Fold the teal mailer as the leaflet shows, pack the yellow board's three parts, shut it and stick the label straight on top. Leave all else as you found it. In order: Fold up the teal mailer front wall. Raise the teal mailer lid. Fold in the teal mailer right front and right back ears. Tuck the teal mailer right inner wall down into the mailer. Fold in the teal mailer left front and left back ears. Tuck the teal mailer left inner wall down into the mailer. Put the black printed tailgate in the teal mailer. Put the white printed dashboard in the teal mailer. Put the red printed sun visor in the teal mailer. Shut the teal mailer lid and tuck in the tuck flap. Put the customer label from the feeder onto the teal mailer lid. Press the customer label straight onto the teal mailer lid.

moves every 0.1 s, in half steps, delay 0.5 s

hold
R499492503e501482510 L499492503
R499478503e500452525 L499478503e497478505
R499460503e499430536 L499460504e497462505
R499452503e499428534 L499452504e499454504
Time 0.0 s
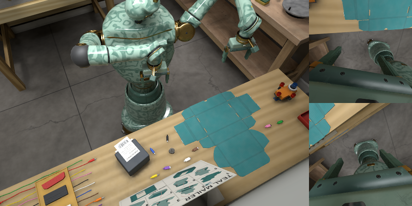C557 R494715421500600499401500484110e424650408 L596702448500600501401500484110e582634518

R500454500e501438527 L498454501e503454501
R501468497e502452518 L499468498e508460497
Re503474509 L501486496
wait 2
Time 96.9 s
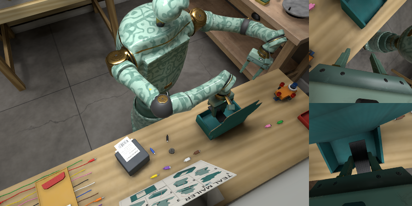C557 R575732385508599485413499451043e506677364 L614717435470594484417483552060e623698508

R501522497
R500506500
hold
hold
R498502501
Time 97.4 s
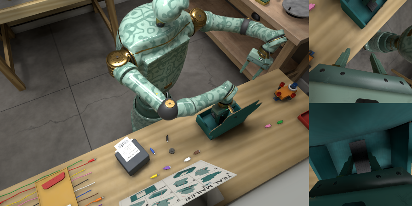C557 R579751384508598485413499451043e508689367 L614717435470594484417483552060e623698508

R499506503502500499500
R500498500500500500500
R498498501
hold
R498500501
hold
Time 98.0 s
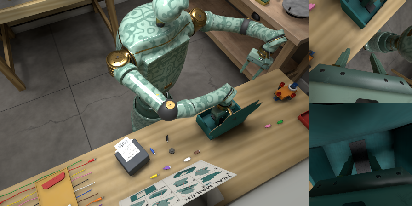C557 R579753384509598484413500451043e508690367 L614717435470594484417483552060e623698508

hold
R500498500500500500510
R500498500502500499509
hold
R498480501
R498448501
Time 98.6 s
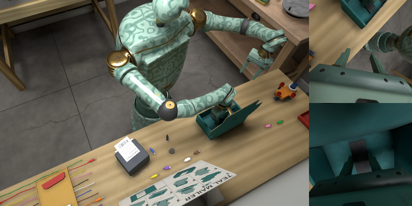C557 R579753384508598484413500451043e508690367 L614717435470594484417483552060e623698508

R496420501
R492408501
R470410497
R441418494498502501500
R417440483498510501500
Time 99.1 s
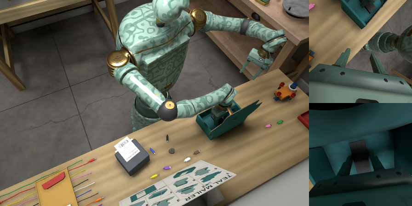C557 R579750384509598485413500451052e507687366 L614717435470594484417483552060e623698508

R403466467499518503500
R398486452501524502500
R396496446499526503500e408488452
R396498446499526503500e406490459
R396500446499526503500e405492466
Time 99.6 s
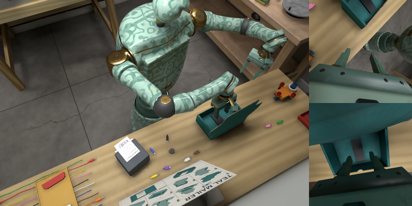C557 R571728383509598484412501452052e499671360 L614717435470594483417483552060e623698508

R396498446498528501500
R396500446498528501500
R398498445499528503500
R397498444499526503500
R397498444498526501500
